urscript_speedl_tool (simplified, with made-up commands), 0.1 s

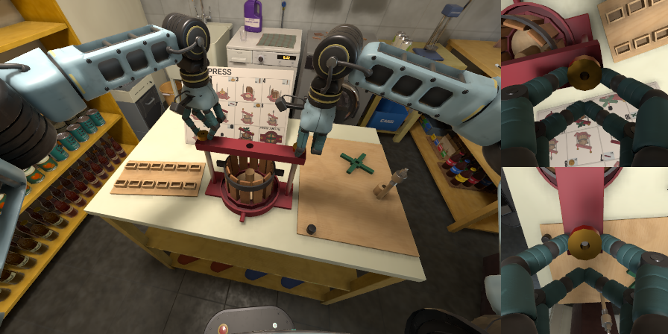R 140 343 349, -1 100 2, 24 -1 97, 23, tips 19 -19 130, 19 20 131, -19 4 125, -19 -5 125. L -120 342 422, 0 100 0, -91 0 42, 23, tips 18 20 130, 19 -20 131, -19 -4 125, -19 5 125. Base. Head -4 50. Camera 1422, 0 77 64, 100 0 0

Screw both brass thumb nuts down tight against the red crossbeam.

right: speedl(in_tool([0.006, -0.039, 0.000, -0.02, 0.00, 2.19]), a=5)
right: rq_move(236)
right: set_thumb([0.000, 0.000, 0.000])
right: set_index([0.000, 0.000, 0.000])
right: set_middle([0.000, 0.000, 0.000])
right: set_ring([0.000, 0.000, 0.000])
left: speedl(in_tool([0.001, -0.043, 0.000, 0.00, -0.01, 2.16]), a=5)
left: rq_move(236)
left: set_thumb([0.000, 0.000, 0.000])
left: set_index([0.000, 0.000, 0.000])
left: set_middle([0.000, 0.000, 0.000])
left: set_ring([0.000, 0.000, 0.000])
set_base([0.000, 0.000, 0.00])
set_head([0.00, 0.00])
